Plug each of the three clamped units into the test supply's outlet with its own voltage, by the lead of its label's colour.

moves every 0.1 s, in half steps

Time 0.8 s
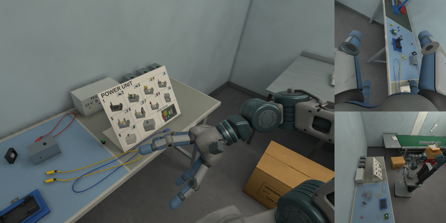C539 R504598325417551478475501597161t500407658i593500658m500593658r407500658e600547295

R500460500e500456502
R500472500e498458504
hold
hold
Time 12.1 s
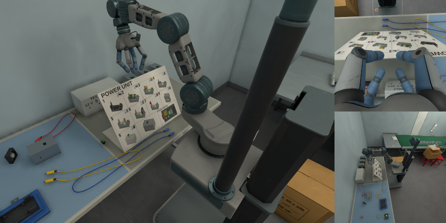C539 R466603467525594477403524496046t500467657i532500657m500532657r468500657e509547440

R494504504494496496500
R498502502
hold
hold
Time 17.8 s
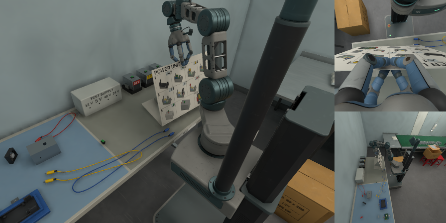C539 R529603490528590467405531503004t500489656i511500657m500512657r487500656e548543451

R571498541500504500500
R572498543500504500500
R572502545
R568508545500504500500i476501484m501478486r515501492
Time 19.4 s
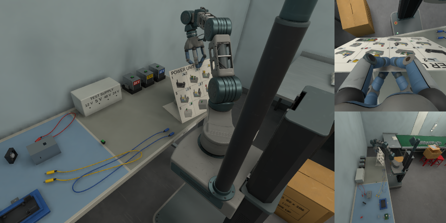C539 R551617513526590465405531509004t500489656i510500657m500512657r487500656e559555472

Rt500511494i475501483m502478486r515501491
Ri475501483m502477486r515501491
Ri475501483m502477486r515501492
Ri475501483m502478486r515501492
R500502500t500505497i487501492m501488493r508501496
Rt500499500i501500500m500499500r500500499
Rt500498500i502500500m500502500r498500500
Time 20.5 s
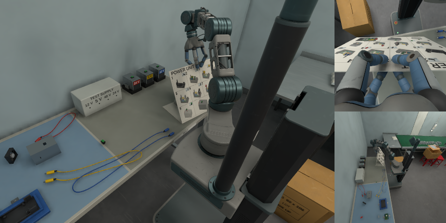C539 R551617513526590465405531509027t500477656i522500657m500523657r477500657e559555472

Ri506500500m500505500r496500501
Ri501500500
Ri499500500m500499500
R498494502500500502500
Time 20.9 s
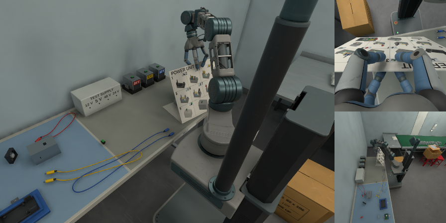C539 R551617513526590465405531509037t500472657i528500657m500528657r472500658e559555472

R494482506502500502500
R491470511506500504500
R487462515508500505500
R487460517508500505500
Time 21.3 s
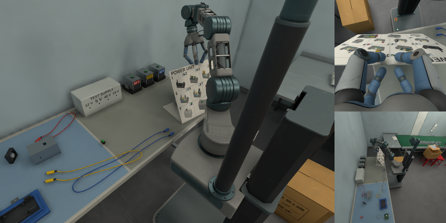C539 R549611516523592469404527510037t500472657i527500657m500527657r472500658e557553470

R487462517506500506500
R491474513
R496488504
hold
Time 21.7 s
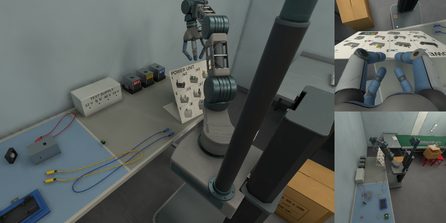C539 R547607518521593471404525511037t500472657i527500657m500527657r472500658e555553470

R500500500
hold
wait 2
Re492496499
hold
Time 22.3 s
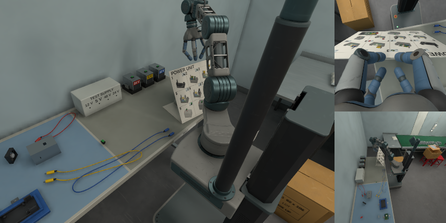C539 R548607518521593471404525511037t500472657i527500657m500527657r472500658e555553470

Re484496497
R500496500502502500500t500504500i496500500m500496500r504500500
R496486496506508504500
R489476487508516505500t500501500i498500499m500498499r502500499
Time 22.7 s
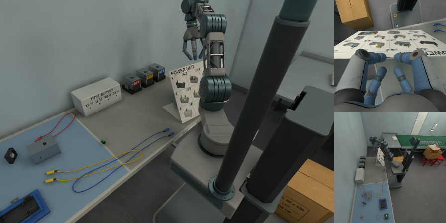C539 R547606518521594472404525512033t500474657i526500657m500526657r474500658e553551468

R479478464515524509500t500505498i491500496m500491496r510500496
R467490440517530511500t500502499i496500498m500495498r505500498
R464500427519530509500t500507497i489500495m500489495r512500495
R464508425517526507500t500511495i484500492m500484492r516500492
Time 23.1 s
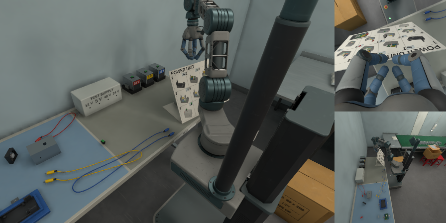C539 R541603507509598481407516534020t500479655i518500654m500518654r483500655e554542452

R469514430515524507500t500511495i484500492m500484492r516500492
R475516440511520507500t500493504i511500506m500511506r488500506
R480516445508516505500e557494453
R476516450508516503500m500511505r488500505
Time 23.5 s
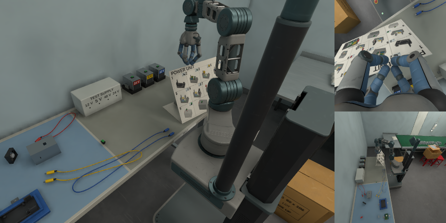C539 R535605496504599488412509548015t500482655i515500654m500515654r485500654e565539439

R476514450508516503500
R469516432514522503500
R455520409518528503500
R452520395522532502500
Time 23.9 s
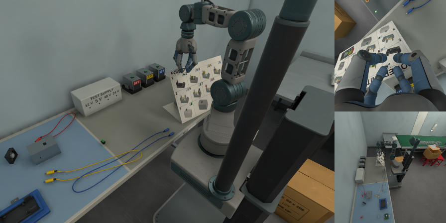C539 R529608483501600497420503560028t500477657i523500657m500523657r477500657e573539426

R452520395522532502500
R452520397520532500500
R452522395520534498500
R450524396520534496500
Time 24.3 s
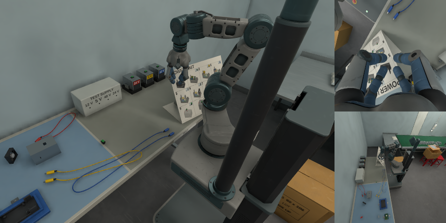C539 R517613459502599515439489578028t500476657i523500658m500523657r477500657e581542425

R450530400522534494500
R457546411521534492500e405486545
R464568425521534492500e398476500
R478590448519534490500e401476464
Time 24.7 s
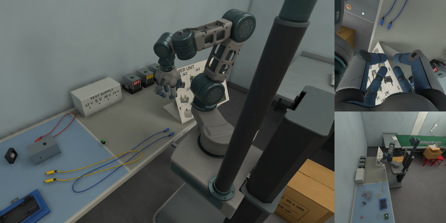C539 R509620443510595528456479587028t500476657i523500658m500523657r477500657e564540435

R488606473517534491500e399484446
R497616490515534491500e395500444
R504616500515534489500e386516449
R504604504513534489500
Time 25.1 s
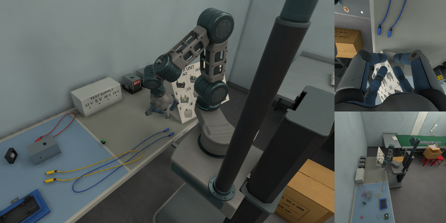C539 R507642437525589538476467591028t500476657i523500658m500523657r477500657e540540423

R500586504513534487500
R502562504511530489500
R500544502509524491500
R500524500506512496500
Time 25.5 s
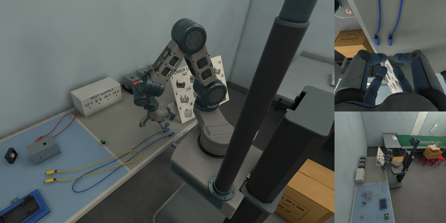C539 R508659438543581539495459591028t500476657i523500658m500523657r477500657e520548418

hold
hold
hold
hold
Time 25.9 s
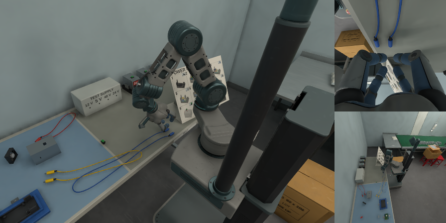C539 R508660438544581540496458591028t500476657i523500658m500523657r477500657e518549417

R502510502
R502520502
R502530502
R500536502
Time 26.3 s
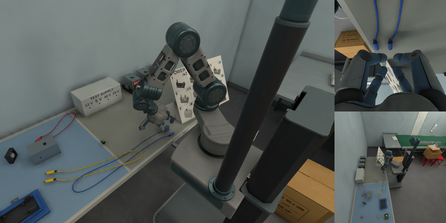C539 R508664438544581540495458591028t500476657i523500658m500523657r477500657e515550417

R500536502500498500500
R500532502
R500528500
R500524500
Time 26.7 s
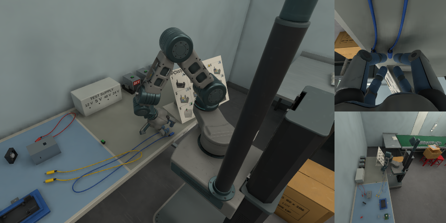C539 R508671439544580540494458591028t500476657i523500658m500523657r477500657e510554415

R500518500
R500514500
hold
hold
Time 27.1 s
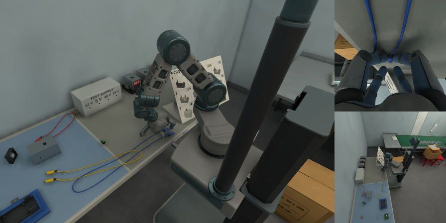C539 R508674439544580540495458591027t500478657i522500657m500523657r477500657e508556415

Ri500500501m500499500r501500500
Rt500507497i488500495m500487494r513500494
Rt500515492i476500487m500474486r525500486
Rt500517491i475500485m500474485r526500485
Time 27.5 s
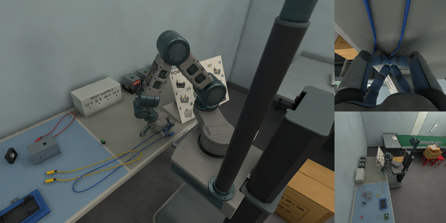C539 R508674439544581540495458591008t500482655i514500654m500510651r490500651e508556415

Rt500509496i487500493m500492496r509500496
Ri487500493m500493497r507500497
Rt500510496i485500492m500491495r509500495
Rt500511495i484500491m500489494r511500494
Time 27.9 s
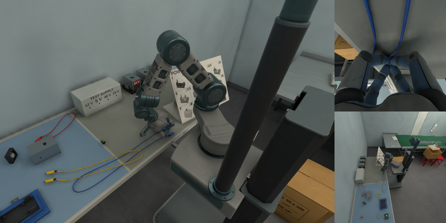C539 R508674439544581540495458591009t500483655i514500654m500510652r490500652e508556415

Rt500512494
Ri483500490
Rm500489493
Rr511500493
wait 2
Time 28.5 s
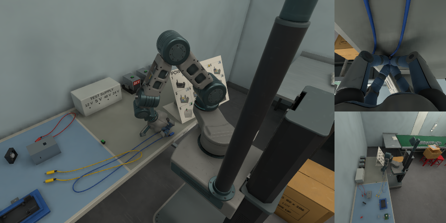C539 R508674439544581540495458591007t500484654i514500654m500509652r490500652e508556415

hold
R500484500500490500500
R500464500500480500500
R500442498500470500500
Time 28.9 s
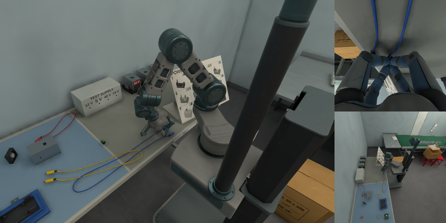C539 R508671439541581543488458590006t500485654i514500654m500509652r490500652e512554414

R494428500500462500500
R472418504500460500500t500511495i482500489m500487492r513500492
R446418508500460500500t500514492i477500485m500482488r518500488
R417440512500460498500t500517490i473500481m500478484r522500484
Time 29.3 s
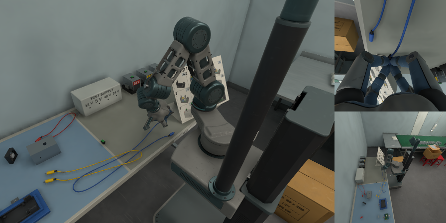C539 R502655440527581551464459584006t500485654i514500654m500509652r491500652e524544415

R399468518502460498500t500520487i469500476m500474480r525500480
R389488519502458500500t500523485i465500472m500471476r529500476
R387496519502458500500t500525482i462500468m500468472r532500472
R387500521502458502500
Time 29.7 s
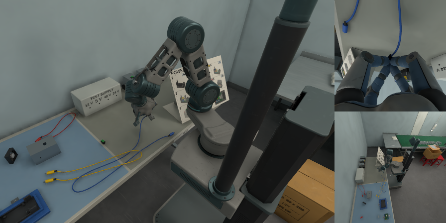C539 R483650443514581556444459572005t500485654i513500654m500508651r492500651e517545414

R385502521502458502500
R385502521502458502500
R385500521500458502500
R385500521500458502500
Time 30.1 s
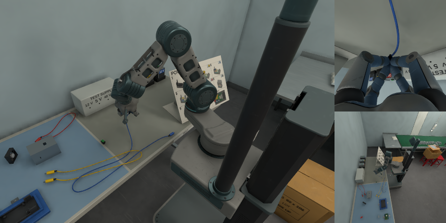C539 R456650448495581558424459550004t500485654i513500654m500508651r492500651e507549413

R385500523500458502500
R385500521500458502500
R385500523500458502500e467526521
R388500525500458502500
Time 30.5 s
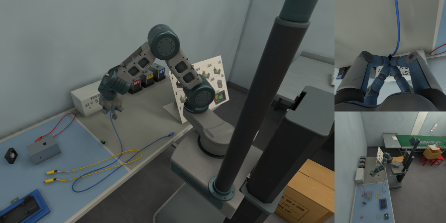C539 R432650452478581554412459526004t500485654i513500654m500508651r492500651e499553416

R390500527500458502500
R404500526500458502500
R422502526500460502500
R446500528500466502500
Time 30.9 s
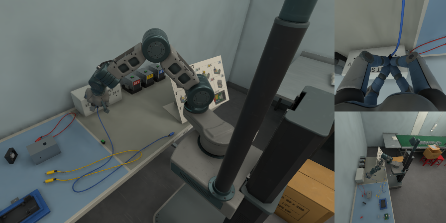C539 R413650457464581546409459500004t500485654i513500654m500508651r492500651e493557421

R464500525500472502500
R481500516498482502500
Rt500523484i465500471m500471475r529500476
Rt500519488i471500478m500477482r523500482
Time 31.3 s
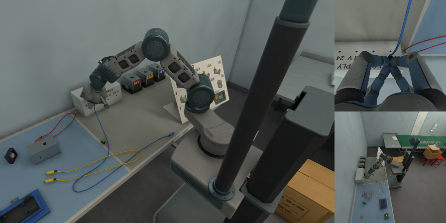C539 R407650461458581540410459488004t500485654i513500654m500508651r492500651e494558426

Rt500514492i478500485m500483488r516500489
Rt500509496i484500491m500490494r510500494
R500508500
R498520502498496498500
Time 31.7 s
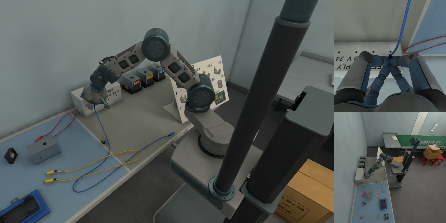C539 R407651461457581540410459488006t500485654i514500654m500509652r491500652e494558426

R494532504496492496500
R492542507496490494500
R492546505495490492500
R492542505496492494500
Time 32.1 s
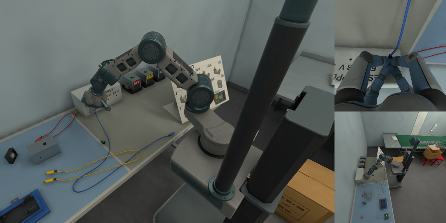C539 R406659461458584535409462484006t500485654i514500654m500509652r491500652e490562428

R492530507496494496500
R492520507
R494512504
R494504504
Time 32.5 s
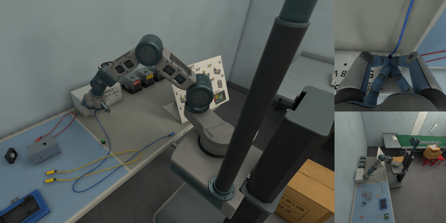C539 R405664462459585532409463482006t500485654i514500654m500509652r491500652e487565430

R496500506
R494500506
R492500505
R492500505
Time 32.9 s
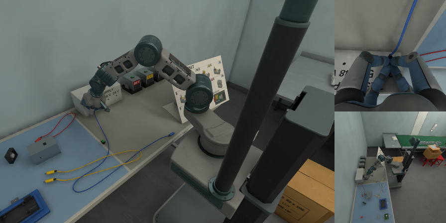C539 R403664464459585532409463482006t500485654i514500654m500509652r491500652e487566431

R494498506504500504500
R494496506509500511500t500513493i479500487m500484490r515500490
R496494506513500517500t500516490i475500482m500480486r520500486
R498494504516500519500t500519488i471500478m500476482r524500482
